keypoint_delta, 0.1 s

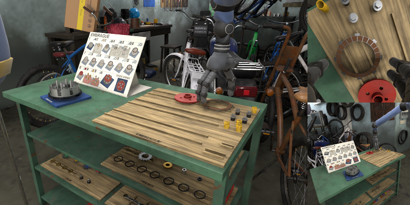R 261 340 943, -1 100 0, -88 -1 -47, 134, tips 0 -79 177, 15 78 178, -15 77 178. Base. Camera 403, 0 37 93, 100 0 0

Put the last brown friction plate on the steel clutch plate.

R502503500505499502497501498t500500500i500500500m500500500 B500500500
